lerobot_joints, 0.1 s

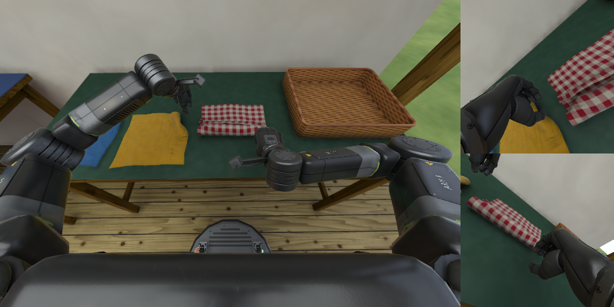R joints 68 39 -90 139 8 -100 92, 404 -100 881, 33 0 -94, 94 -1 33, 24, tips 15 28 125, 21 66 125, 4 67 125, -12 67 122, -27 69 109. L joints 70 39 -61 102 43 -84 53, 563 166 915, 1 0 -100, -100 1 -1, 25, tips 15 -27 125, 21 -66 125, 4 -66 125, -13 -67 121, -28 -69 109. Torso joints 257. Base. Head 0 54. Camera 99 1 1331, 52 0 -85, 0 -100 0
{"right_j1.pos": 67.9, "right_j2.pos": 39.4, "right_j3.pos": -90.1, "right_j4.pos": 139.2, "right_j5.pos": 7.6, "right_j6.pos": -100.1, "right_j7.pos": 91.8, "right_grip.pos": 25, "right_thumb_x.pos": 15.2, "right_thumb_y.pos": 27.6, "right_thumb_z.pos": 124.7, "right_index_x.pos": 20.7, "right_index_y.pos": 66.4, "right_index_z.pos": 125.5, "right_middle_x.pos": 3.7, "right_middle_y.pos": 66.9, "right_middle_z.pos": 125.3, "right_ring_x.pos": -12.2, "right_ring_y.pos": 67.0, "right_ring_z.pos": 121.9, "right_little_x.pos": -27.4, "right_little_y.pos": 69.1, "right_little_z.pos": 108.8, "left_j1.pos": 69.5, "left_j2.pos": 38.6, "left_j3.pos": -61.1, "left_j4.pos": 101.9, "left_j5.pos": 43.2, "left_j6.pos": -83.7, "left_j7.pos": 53.0, "left_grip.pos": 26, "left_thumb_x.pos": 15.0, "left_thumb_y.pos": -26.7, "left_thumb_z.pos": 124.6, "left_index_x.pos": 21.1, "left_index_y.pos": -66.2, "left_index_z.pos": 125.4, "left_middle_x.pos": 3.9, "left_middle_y.pos": -66.3, "left_middle_z.pos": 125.1, "left_ring_x.pos": -12.6, "left_ring_y.pos": -67.0, "left_ring_z.pos": 121.4, "left_little_x.pos": -27.7, "left_little_y.pos": -68.6, "left_little_z.pos": 109.1, "t1.pos": 257.2, "forward.pos": 0.0, "left.pos": 0.0, "turn_left.pos": 0.0, "pan.pos": -0.1, "tilt.pos": 54.4}

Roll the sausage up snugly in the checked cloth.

{"right_j1.pos": 66.2, "right_j2.pos": 38.0, "right_j3.pos": -91.9, "right_j4.pos": 141.4, "right_j5.pos": 3.6, "right_j6.pos": -103.7, "right_j7.pos": 92.7, "right_grip.pos": 25, "right_thumb_x.pos": 15.1, "right_thumb_y.pos": 27.7, "right_thumb_z.pos": 124.7, "right_index_x.pos": 21.2, "right_index_y.pos": 66.8, "right_index_z.pos": 125.8, "right_middle_x.pos": 3.7, "right_middle_y.pos": 67.0, "right_middle_z.pos": 125.3, "right_ring_x.pos": -12.2, "right_ring_y.pos": 67.1, "right_ring_z.pos": 121.9, "right_little_x.pos": -27.3, "right_little_y.pos": 69.2, "right_little_z.pos": 108.8, "left_j1.pos": 69.5, "left_j2.pos": 39.2, "left_j3.pos": -60.8, "left_j4.pos": 102.4, "left_j5.pos": 43.7, "left_j6.pos": -83.8, "left_j7.pos": 52.8, "left_grip.pos": 25, "left_thumb_x.pos": 15.2, "left_thumb_y.pos": -26.5, "left_thumb_z.pos": 124.8, "left_index_x.pos": 21.2, "left_index_y.pos": -66.7, "left_index_z.pos": 125.4, "left_middle_x.pos": 3.9, "left_middle_y.pos": -66.2, "left_middle_z.pos": 125.2, "left_ring_x.pos": -12.6, "left_ring_y.pos": -67.1, "left_ring_z.pos": 121.3, "left_little_x.pos": -27.1, "left_little_y.pos": -68.9, "left_little_z.pos": 108.7, "t1.pos": 257.3, "forward.pos": 0.0, "left.pos": 0.0, "turn_left.pos": 0.0, "pan.pos": -0.1, "tilt.pos": 54.3}
